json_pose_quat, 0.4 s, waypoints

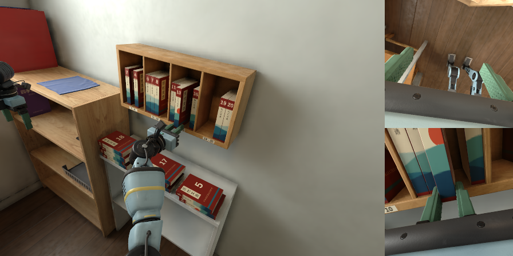R 720 -382 298, 99 -16 5, -16 -99 0, 23. L 505 248 222, 0 0 -100, 0 -100 0, 110. Base. Camera 129 -628 685, 82 25 -52, 36 -92 12
{"right": {"position": [0.720, -0.382, 0.298], "rotation": [0.055, 0.689, -0.055, 0.721], "gripper": 0.023}, "left": {"position": [0.505, 0.248, 0.222], "rotation": [0.000, -1.000, 0.000, 0.000], "gripper": 0.110}, "base": [0.000, 0.000, 0.000]}

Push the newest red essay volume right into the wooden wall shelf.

{"right": {"position": [0.720, -0.380, 0.295], "rotation": [0.052, 0.689, -0.051, 0.721], "gripper": 0.036}, "left": {"position": [0.505, 0.249, 0.222]}}
